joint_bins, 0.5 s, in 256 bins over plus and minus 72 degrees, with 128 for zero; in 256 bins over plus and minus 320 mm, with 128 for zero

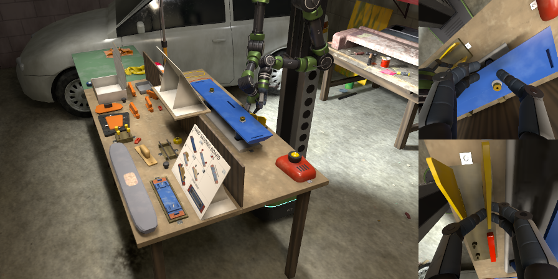R joints -50 5 75 27 -102 51, 287 87 59, 9 0 -100, 100 -1 9, 0, tips 0 -9 144, 12 8 146, -12 7 146. L joints -8 -29 130 -34 -79 -122, 318 249 216, 0 0 -100, 64 77 0, 29, tips 0 23 145, 12 -22 147, -12 -22 147. Torso joints 837. Base. Camera 1311 1787 1154, -33 -77 -54, -91 40 -1

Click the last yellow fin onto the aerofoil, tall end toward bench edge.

129 115 156 129 130 126 0 128 128 128 128 128 128 128 128 128 128 128 128 128 128 128 38 128 125 127 128 131 127 128 131 127 128 128 128 128
